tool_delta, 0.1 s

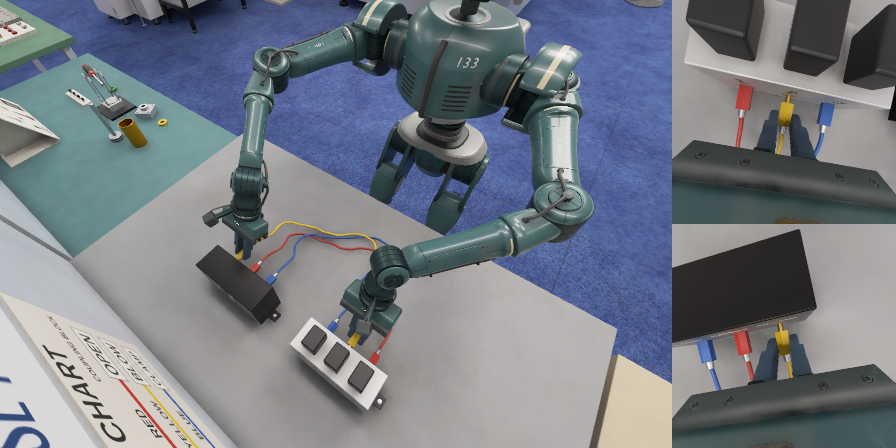R -260 677 379, -26 91 -32, -79 -1 61, 17. L 26 678 170, -26 91 -33, -79 0 61, 17. Base. Camera 735, -2 83 56, 100 3 0

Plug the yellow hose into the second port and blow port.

R517501508500503500483 L517500508501503500483 B500500500
